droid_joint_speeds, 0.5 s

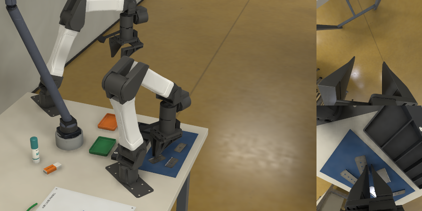R joints 13 -13 141 51 88 13, 204 -251 15, 0 4 -100, 0 100 4, 11. L joints 1 25 73 82 92 -1, 397 298 125, -1 3 -100, 3 100 3, 75. Camera -716 -1472 1087, 52 69 -50, 81 -59 3

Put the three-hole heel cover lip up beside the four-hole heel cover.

[0.00, -0.03, -0.25, 0.31, 0.00, 0.01, 0.66, 0.00, 0.00, 0.00, 0.00, 0.00, 0.00, 0.00]
